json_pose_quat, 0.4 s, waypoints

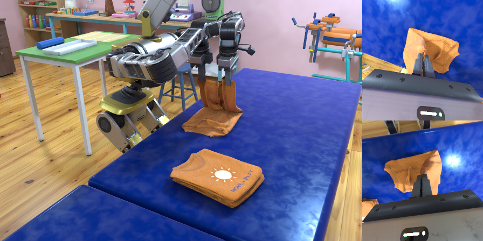R 305 -9 181, -1 18 -98, -11 98 18, 3. L 418 7 180, -2 18 -98, 12 -98 -18, 4. Base. Camera 924 -1173 615, -48 77 -43, 85 52 -1
{"right": {"position": [0.305, -0.009, 0.181], "rotation": [0.002, 0.057, -0.994, -0.091], "gripper": 0.003}, "left": {"position": [0.418, 0.007, 0.180], "rotation": [0.090, -0.994, -0.059, 0.004], "gripper": 0.004}, "base": [0.000, 0.000, 0.000]}

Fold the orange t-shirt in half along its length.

{"right": {"position": [0.309, -0.044, 0.152], "rotation": [0.001, 0.057, -0.992, -0.114], "gripper": 0.004}, "left": {"position": [0.422, -0.029, 0.151], "rotation": [0.112, -0.992, -0.060, 0.002], "gripper": 0.005}}
